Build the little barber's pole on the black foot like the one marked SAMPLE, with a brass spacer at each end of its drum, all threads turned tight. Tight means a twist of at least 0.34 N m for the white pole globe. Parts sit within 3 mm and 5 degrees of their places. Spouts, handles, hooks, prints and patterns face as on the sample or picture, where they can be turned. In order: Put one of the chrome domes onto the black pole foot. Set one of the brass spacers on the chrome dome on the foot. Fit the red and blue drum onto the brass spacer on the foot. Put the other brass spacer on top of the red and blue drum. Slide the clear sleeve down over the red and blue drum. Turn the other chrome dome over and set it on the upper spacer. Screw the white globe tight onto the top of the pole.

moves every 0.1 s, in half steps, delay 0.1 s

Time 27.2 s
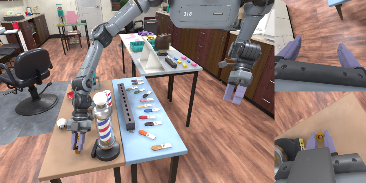C530 R427649382491581442401500515022e448547481 L596603401471588463515542589094e648577500

R494398531500480500500e456416548
R495398533500480500500e461412544
R495398533499480498500
R495400533499480498500
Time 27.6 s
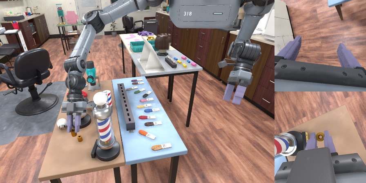C530 R426624389499581441400499500022e437525494 L596603401471588463515542589094e648577500

R495398533500480500500
R495398533500480500500
R495398533499478498500
R493402538499478498500
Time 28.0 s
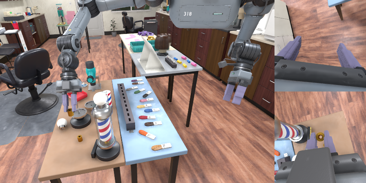C530 R425605395507581442401499487022e434511500 L596603401471588463515542589094e648577500

R488410551502478499500
R484428566502478499500
R479458586499476498500
R479482599499476498500
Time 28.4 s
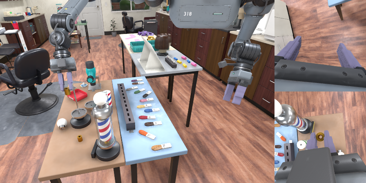C530 R422585406516581444404500471022e435491508 L596603401471588463515542589094e648577500

R477490605500478500500
R476494603500480500500
R474496604500480500500
R477504587500482500500
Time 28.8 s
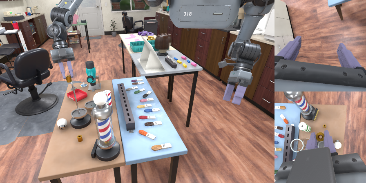C530 R417583429526581448410500455022e439478514 L596603401471588463515542589094e648577500

R488526547500490500500
R498536516
R501524502
hold
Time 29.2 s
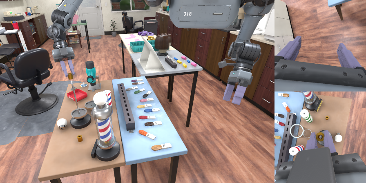C530 R414587441531581450415500448022e440477514 L596603401471588463515542589094e649577500

hold
hold
R500510500
R500520500
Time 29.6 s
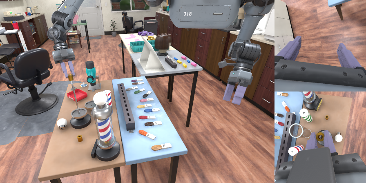C530 R414588441530581450415500448022e439478514 L596603401471588463515542589094e649577500

R500526500
R500530500
R500546500
R500566500
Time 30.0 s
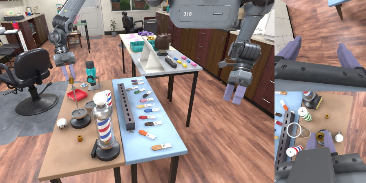C530 R414593441530581450414500448022e438481513 L596603401471588463515542589094e649577500

R500582500
R500588500500500500500
R500592500
R500590500
